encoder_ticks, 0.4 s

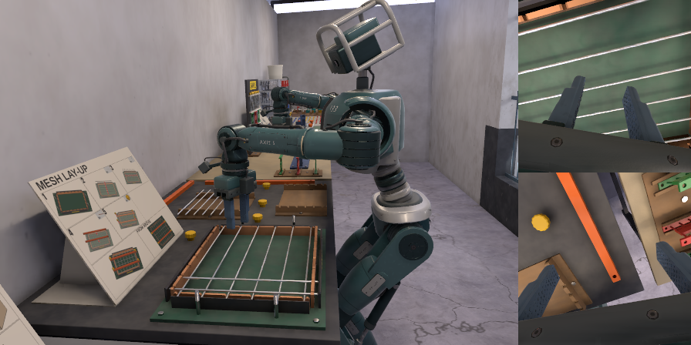R joints 109 82 -93 126 -78 102 -123, 329 -339 161, -1 -1 -100, -19 -98 1, 110. L joints 118 87 -115 112 92 -91 -2, 365 433 93, 1 0 -100, -45 -89 -1, 44. Torso joints 316. Base. Camera 146 1391 436, 16 -96 -22, -99 -15 -5
3289,2979,993,3483,1159,3207,643,110,3387,3043,735,3324,3091,1009,2020,44,316,0,0,2048

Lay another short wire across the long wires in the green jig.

3289,2979,993,3483,1160,3207,643,110,3406,2866,691,3367,3152,1081,2045,44,316,0,0,2048
